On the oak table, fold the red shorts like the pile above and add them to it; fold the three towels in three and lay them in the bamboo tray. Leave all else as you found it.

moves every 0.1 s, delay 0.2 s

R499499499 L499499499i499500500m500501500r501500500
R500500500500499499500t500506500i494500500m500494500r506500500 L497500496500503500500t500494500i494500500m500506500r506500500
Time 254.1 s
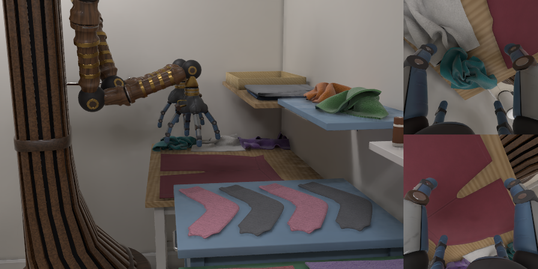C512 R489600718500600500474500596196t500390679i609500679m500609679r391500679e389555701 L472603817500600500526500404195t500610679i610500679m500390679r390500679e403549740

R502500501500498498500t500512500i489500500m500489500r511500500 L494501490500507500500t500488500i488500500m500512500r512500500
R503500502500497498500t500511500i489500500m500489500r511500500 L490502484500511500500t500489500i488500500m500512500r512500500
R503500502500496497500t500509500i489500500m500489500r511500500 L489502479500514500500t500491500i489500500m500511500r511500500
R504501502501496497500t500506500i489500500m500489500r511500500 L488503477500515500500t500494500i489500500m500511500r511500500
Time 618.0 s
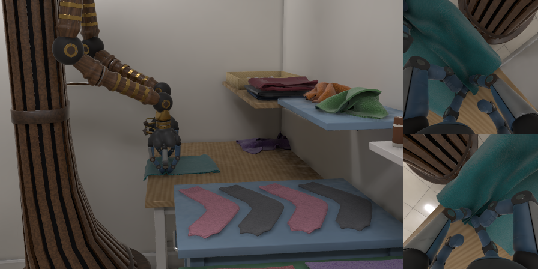C512 R461630707501600507599499510005t500489679i534500632m500513680r466500633e381507659 L455626761502600493400502490003t500508678i534500632m501485680r466500632e369506800

R504475502 L504482502501500498500
R504473502500500499500 L505480502
R506473502500500498500 L505479502500500498500
R507473502500500498500 L506478502500500498500
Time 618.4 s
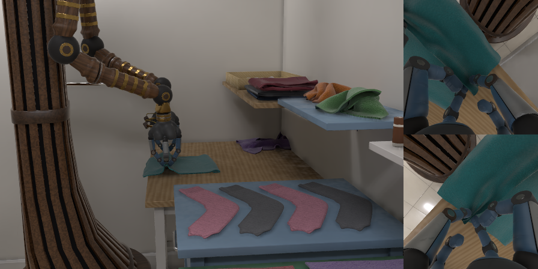C512 R463620707503600507599497510005t500489679i534500632m500513680r466500633e377506658 L457619761504600494401504490003t500508678i534500632m501485680r466500632e367505805

R508474503500500498500 L508477503500500498500
R510474505500500497500 L510474504500500497500e498498509
R513472506501500496500 L512472506500500496500e498497510
R515470507501500496500 L514470507501500496500e498498508
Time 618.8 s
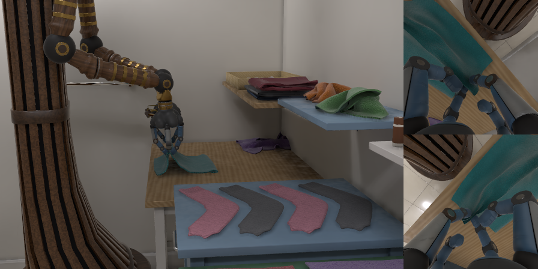C512 R466609709506600507599493510005t500489679i534500632m500513680r466500633e374505657 L461609763508599493401507490003t500508678i534500632m501485680r466500632e366504809

R515469508500500496500 L516469508501500496500e499498506
R516468509500500495500 L516469508501500495500
R515468508500500495500 L515469508500500495500
R514469508501500496500 L514469508500500496500
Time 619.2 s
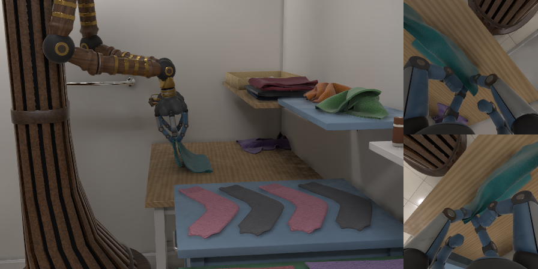C512 R473595712512599508599487510005t500489679i534500632m500513680r466500633e375505657 L468596766514599494401513490003t500508678i534500632m501485680r466500632e365503812

R513470508501500496500 L514469508501500496500
R513470508500500496500 L513469508501500496500e501499503
R513470508500500496500 L513469507501500496500e502499504
R514469508501500496500 L513469508501500496500
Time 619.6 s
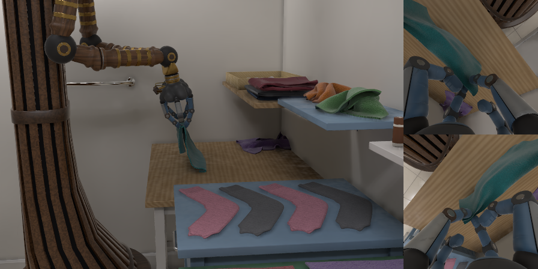C512 R479583715518598509598481510005t500489679i534500632m500513680r466500633e376505658 L474584769519598495402519491003t500508678i534500632m501485680r466500632e364503812

R514469509501500496500 L514469508500500496500
R513469509500500496500 L513469508500500496500
R513469509500500496500 L513469508501500496500e503501498
R513469508500500496500 L512469509501500496500e504501499
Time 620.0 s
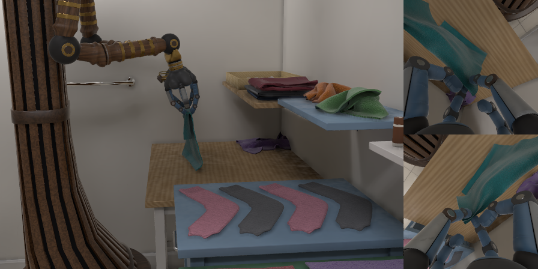C512 R486568720525596510596474510005t500490679i534500632m500514680r466500633e380506659 L481568774526596495404525491003t500508678i534500632m501485680r466500632e365503813

R513469509501500496500 L512469509501500496500e504501497
R512469509501500496500 L512469509501499496500
R511469509500500496500 L511469509501499496500
R511470510500500496500 L511470510500500495500
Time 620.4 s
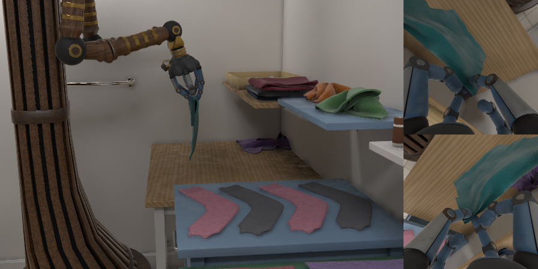C512 R493554724531595510594469509005t500490679i534500632m500514680r466500633e386507661 L487555778532595496405531491003t500508678i534500632m501485680r466500632e367504811

R510470511500500496500 L510471511500500495500e505502495
R509470511501500496500 L510470511501500496500e507502495
R510469513501500496500 L509468512501500496500
R510467515500500495500 L509467514501500495500
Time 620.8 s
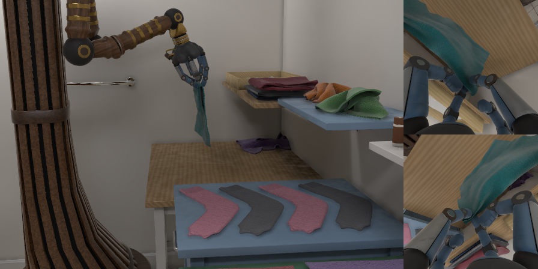C512 R498541729536593510592463509005t500490679i534500632m500514680r466500633e392508664 L492542783538593496408537491003t500508678i534500632m501485680r466500632e369504809

R510465516500500495500 L509466516501500494500
R509464518501500495500 L510465518501500494500e509502489
R508464520501500494500 L509464520501499494500e511503487
R509465520501500494500 L509464519501499494500e513503485
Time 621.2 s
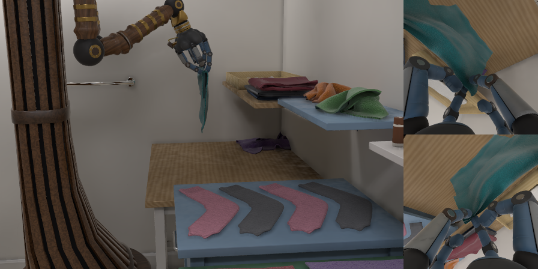C512 R503526735543590511590456509005t500490678i534500632m500514681r466500633e402508668 L497527789544590497410544492003t500508677i534500632m501485680r466500632e372505804

R509465519501500495500 L508466519501500494500e513501492
R507467519501500495500 L507468518501500494500e512497509
R507470517500500495500 L506470518501500495500e509491535
R506474515500500495500 L506473516501500495500e506486548
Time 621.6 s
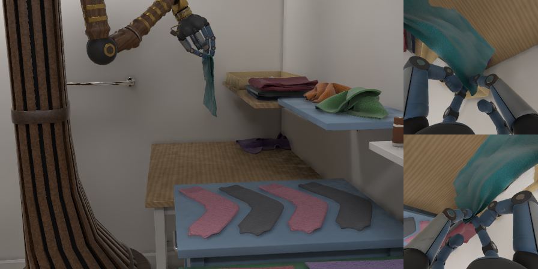C512 R507511745550586512586449508004t500490678i534500632m500514681r466500633e413507674 L502512798551586497414551492003t500508677i534500632m501485680r466500632e377506803

R504477514501500496500 L505477514501500496500e504485546
R502483510501500497500 L502482510500500497500e502487535
R502488506 L501487505500500497500e501492521
R501493502 L501493502e500496511
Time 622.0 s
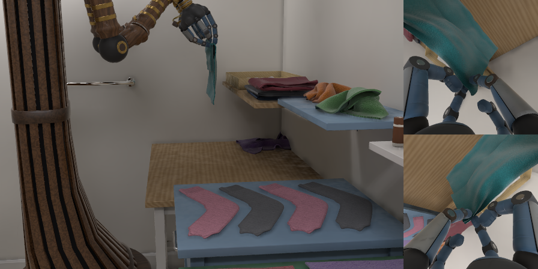C512 R510500752555582512582444508004t500490678i534500632m500514681r466500633e420505678 L505501806556583499417556492003t500508677i534500632m501485680r466500632e379500821

L500497499
hold
R499500498
hold
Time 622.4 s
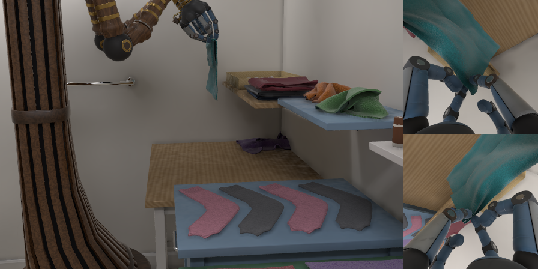C512 R511498753556582512582443508004t500490678i534500632m500514680r466500633e422505679 L505498807558582498418557492003t500508677i534500632m501485680r466500632e379499824

hold
hold
R498499498 L498499498
hold
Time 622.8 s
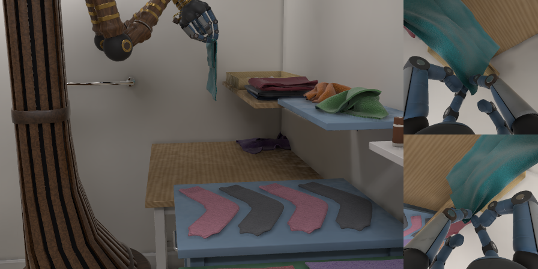C512 R511498753556582512582443508003t500491678i534500632m500513680r466500633e422505679 L505498807558582498418557492003t500508677i534500632m501485680r466500632e379499824

hold
hold
hold
hold
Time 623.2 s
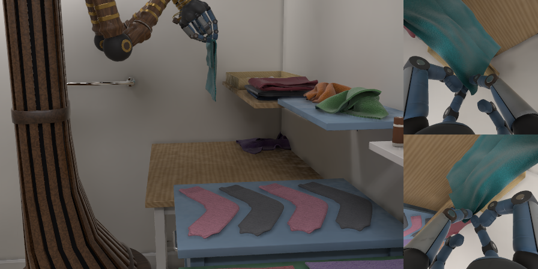C512 R510498753556582512582443508000t500492677i534500632m500512679r466500633e421505679 L505498807558582498418557492003t500508677i534500632m501485680r466500632e379499823

hold
hold
hold
hold
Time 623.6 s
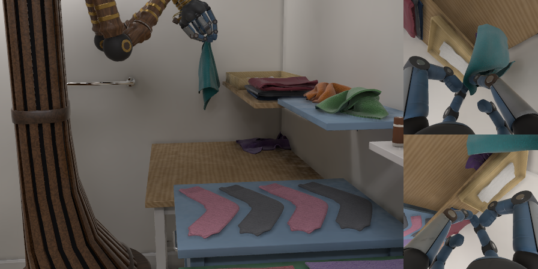C512 R511498753556582512582443508000t500494677i534500632m500510678r466500633e421505679 L505498807558582498418557492003t500508677i534500632m501485680r466500632e379499823

hold
L499499498
hold
hold
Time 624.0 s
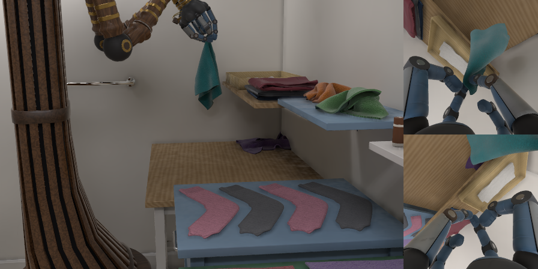C512 R511498753556582512582443508000t500494677i534500632m500510678r466500633e421505679 L505498807558582498418557492003t500508677i534500632m501485680r466500632e379499823

hold
hold
hold
hold
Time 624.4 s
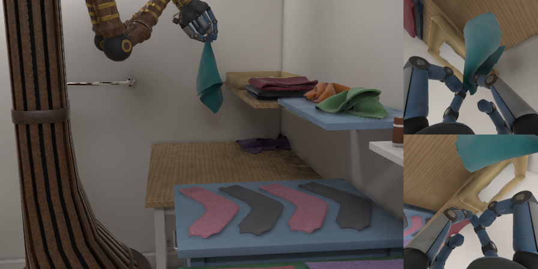C512 R511498753556582512582443508000t500494677i534500632m500510678r466500633e421505679 L505498807558582498418557492003t500508677i534500632m501485680r466500632e379499823

hold
hold
hold
hold
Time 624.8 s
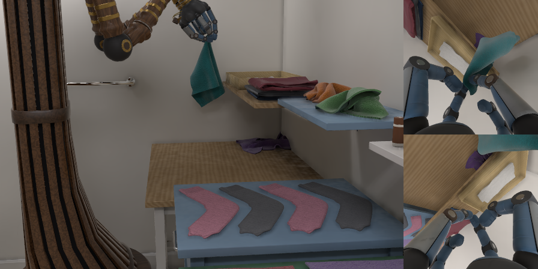C512 R511498753556582512582443508000t500494677i534500632m500510678r466500633e421505679 L505498807558582498418557492003t500508677i534500632m501485680r466500632e379499823

hold
hold
hold
hold
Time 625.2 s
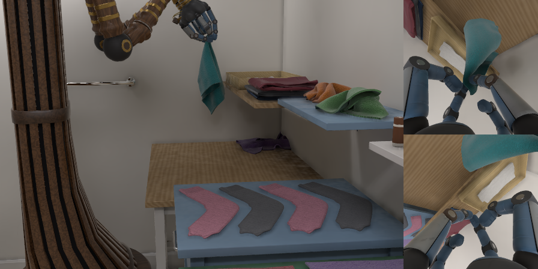C512 R511498753556582512582443508000t500494677i534500632m500510678r466500633e421505679 L505498807558582498418557492003t500508677i534500632m501485680r466500632e379499823

hold
hold
hold
hold
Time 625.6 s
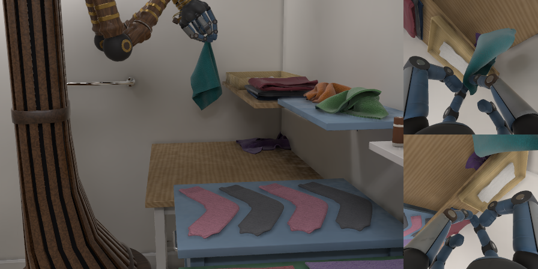C512 R511498753556582512582443508000t500494677i534500632m500510678r466500633e421505679 L505498807558582498418557492003t500508677i534500632m501485680r466500632e379499823

hold
hold
hold
hold
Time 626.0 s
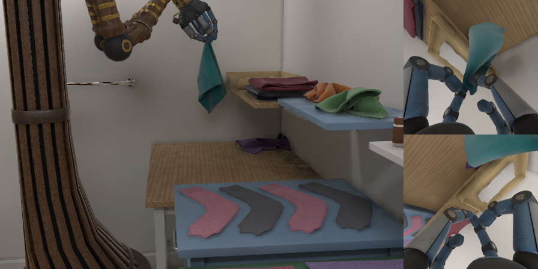C512 R511498753556582512582443508000t500494677i534500632m500510678r466500633e421505679 L505498807558582498418557492003t500508677i534500632m501485680r466500632e379499823

hold
hold
hold
hold
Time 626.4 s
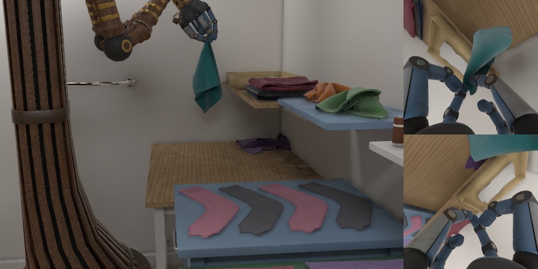C512 R511498753556582512582443508000t500494677i534500632m500510678r466500633e421505679 L505498807558582498418557492003t500508677i534500632m501485680r466500632e379499823

hold
hold
hold
hold
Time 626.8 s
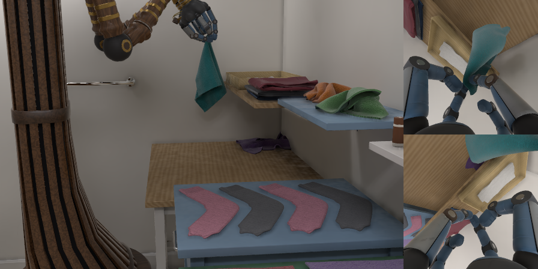C512 R511498753556582512582443508000t500494677i534500632m500510678r466500633e421505679 L505498807558582498418557492003t500508677i534500632m501485680r466500632e379499823

hold
hold
hold
hold
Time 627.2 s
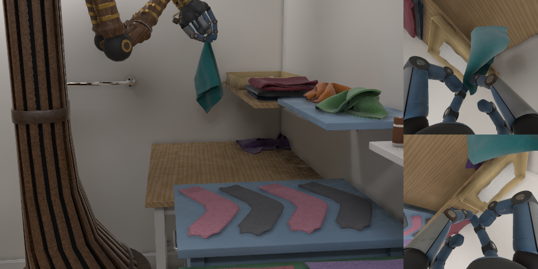C512 R511498753556582512582443508000t500494677i534500632m500510678r466500633e421505679 L505498807558582498418557492003t500508677i534500632m501485680r466500632e379499823

hold
hold
hold
hold
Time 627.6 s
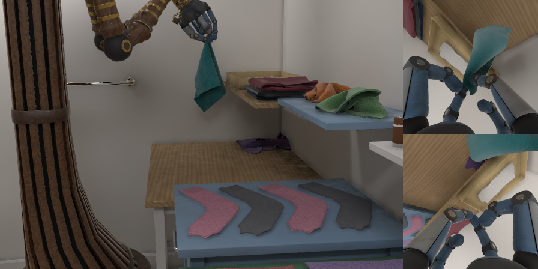C512 R511498753556582512582443508000t500494677i534500632m500510678r466500633e421505679 L505498807558582498418557492003t500508677i534500632m501485680r466500632e379499823

hold
hold
hold
hold
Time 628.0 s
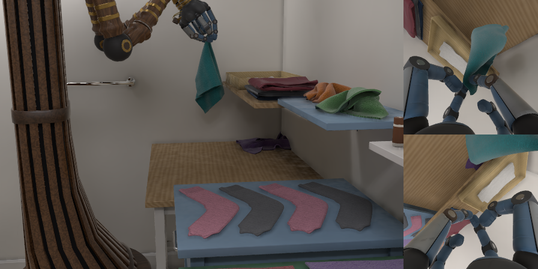C512 R511498753556582512582443508000t500494677i534500632m500510678r466500633e421505679 L505498807558582498418557492003t500508677i534500632m501485680r466500632e379499823

hold
hold
hold
hold
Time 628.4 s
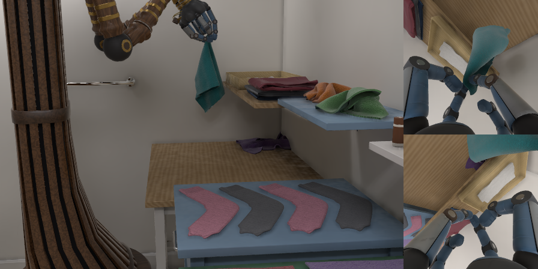C512 R511498753556582512582443508000t500494677i534500632m500510678r466500633e421505679 L505498807558582498418557492003t500508677i534500632m501485680r466500632e379499823

hold
hold
hold
hold
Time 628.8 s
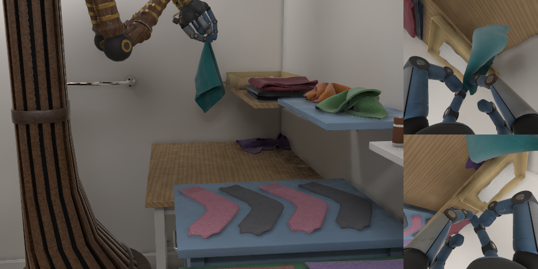C512 R511498753556582512582443508000t500494677i534500632m500510678r466500633e421505679 L505498807558582498418557492003t500508677i534500632m501485680r466500632e379499823

hold
hold
hold
hold
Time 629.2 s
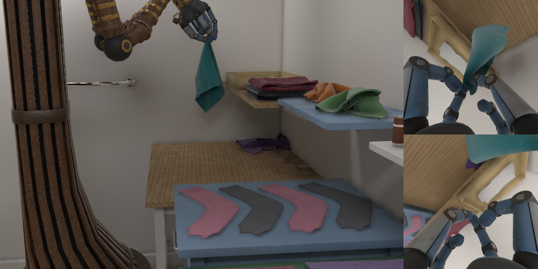C512 R511498753556582512582443508000t500494677i534500632m500510678r466500633e421505679 L505498807558582498418557492003t500508677i534500632m501485680r466500632e379499823

hold
hold
hold
hold
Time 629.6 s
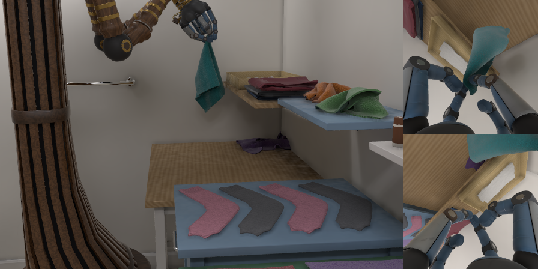C512 R511498753556582512582443508000t500494677i534500632m500510678r466500633e421505679 L505498807558582498418557492003t500508677i534500632m501485680r466500632e379499823

hold
hold
hold
hold
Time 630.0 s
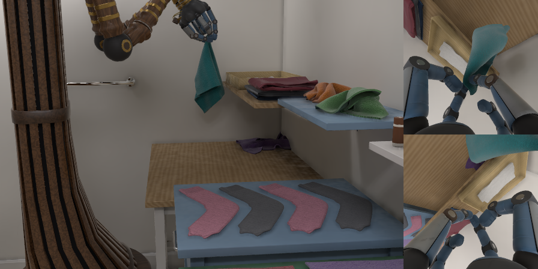C512 R511498753556582512582443508000t500494677i534500632m500510678r466500633e421505679 L505498807558582498418557492003t500508677i534500632m501485680r466500632e379499823

hold
hold
hold
hold
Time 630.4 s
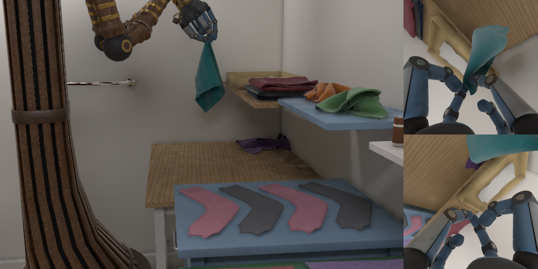C512 R511498753556582512582443508000t500494677i534500632m500510678r466500633e421505679 L505498807558582498418557492003t500508677i534500632m501485680r466500632e379499823

hold
hold
hold
hold
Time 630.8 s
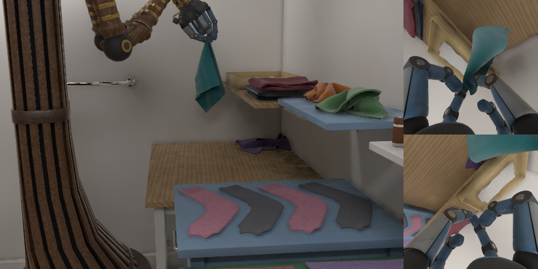C512 R511498753556582512582443508000t500494677i534500632m500510678r466500633e421505679 L505498807558582498418557492003t500508677i534500632m501485680r466500632e379499823

hold
hold
hold
hold
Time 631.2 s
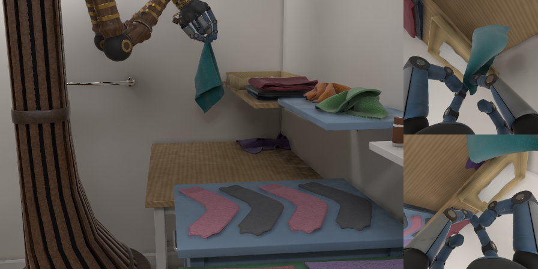C512 R511498753556582512582443508000t500494677i534500632m500510678r466500633e421505679 L505498807558582498418557492003t500508677i534500632m501485680r466500632e379499823

hold
hold
hold
hold
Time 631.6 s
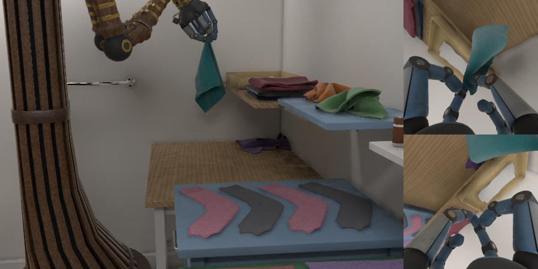C512 R511498753556582512582443508000t500494677i534500632m500510678r466500633e421505679 L505498807558582498418557492003t500508677i534500632m501485680r466500632e379499823

hold
hold
hold
hold
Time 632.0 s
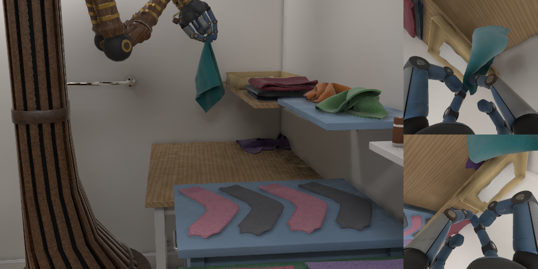C512 R511498753556582512582443508000t500494677i534500632m500510678r466500633e421505679 L505498807558582498418557492003t500508677i534500632m501485680r466500632e379499823

hold
hold
hold
hold
hold
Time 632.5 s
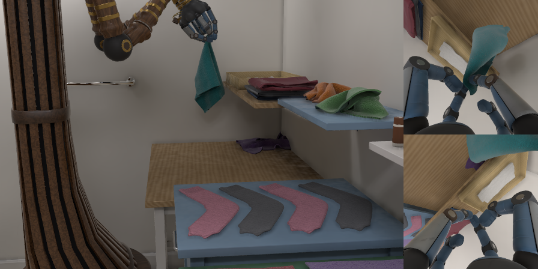C512 R511498753556582512582443508000t500494677i534500632m500510678r466500633e421505679 L505498807558582498418557492003t500508677i534500632m501485680r466500632e379499823

hold
hold
hold
hold
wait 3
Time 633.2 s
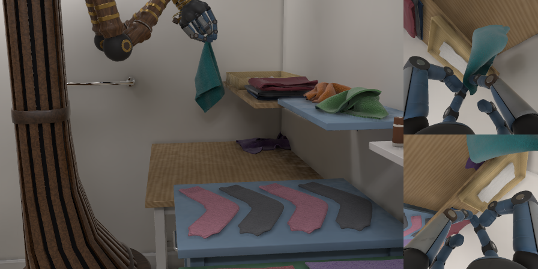C512 R511498753556582512582443508000t500494677i534500632m500510678r466500633e421505679 L505498807558582498418557492003t500508677i534500632m501485680r466500632e379499823

hold
Rt500488503m500507501
hold
Rt500488503
